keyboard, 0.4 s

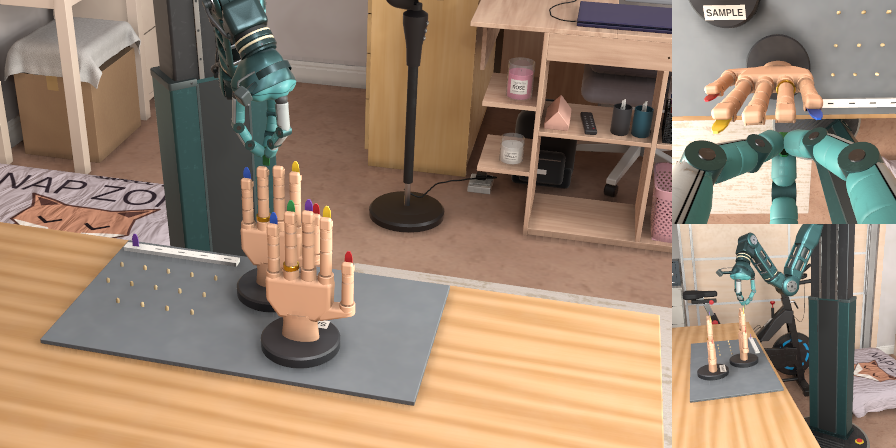R -107 669 1482, 0 100 0, -70 0 71, 2, tips 0 -9 152, 8 5 152, -8 5 152. Base. Camera 1792, 0 48 88, 100 -1 0

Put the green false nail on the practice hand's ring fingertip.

> a3 f5 s10 q2 x2
